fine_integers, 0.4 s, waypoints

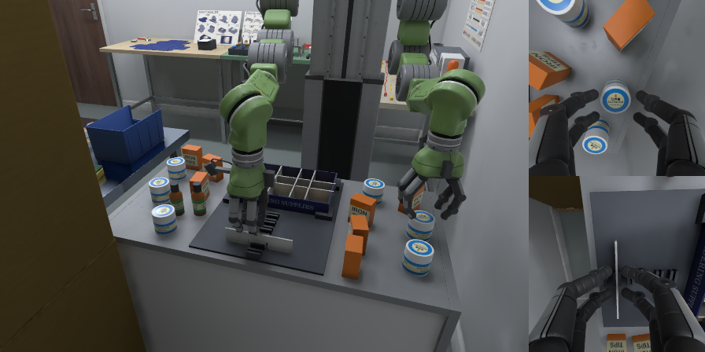R 662 -101 59, 0 0 -100, -100 0 0, 12, tips 19 -14 147, 18 14 146, -18 14 146, -18 -14 147. L 517 256 73, 0 1 -100, -26 97 1, 52, tips 18 34 146, 18 -34 146, -18 -34 146, -18 34 147. Base. Camera 1230 110 522, -83 -26 -50, -30 96 -1
66235,-10122,5890,-22236,22164,11,1164,1853,-1377,14693,1842,1387,14640,-1842,1372,14639,-1842,-1367,14654,51702,25584,7337,-4055,31150,81,5177,1842,3402,14626,1842,-3375,14635,-1842,-3374,14635,-1842,3370,14684,0,0,0

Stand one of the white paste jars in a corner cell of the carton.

66242,-10172,3962,-22234,22166,11,359,1853,-777,14693,1842,887,14640,-1842,872,14639,-1842,-867,14654,51719,25579,7328,-4200,31103,-23,5132,1842,3403,14622,1842,-3359,14642,-1842,-3359,14642,-1842,3351,14643,-8,-39,1
